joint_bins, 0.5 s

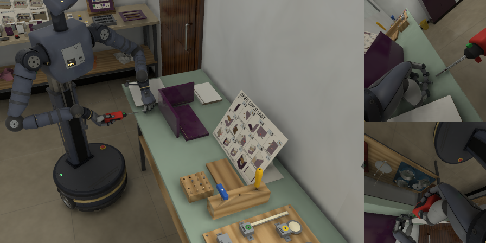R joints 10 39 -59 121 -140 41 6, 347 30 873, 47 88 -7, -29 8 -95, 27, tips 15 26 124, 23 62 124, 1 74 126, -13 72 121, -28 66 109. L joints 4 52 -30 120 36 -55 17, 435 225 856, 1 0 -100, -89 45 -1, 0, tips 17 -38 106, 25 -51 107, 7 -45 63, -10 -41 57, -22 -41 51. Torso joints 764. Base. Camera 1642 -880 2086, -50 60 -63, 76 65 1

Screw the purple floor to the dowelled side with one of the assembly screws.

130 125 127 125 128 129 127 33 128 128 128 128 128 128 128 128 128 128 128 128 128 128 128 128 128 128 128 128 128 128 0 128 127 127 128 128 128 128 128 128 128 127 127 128 128 128 128 128 128 128
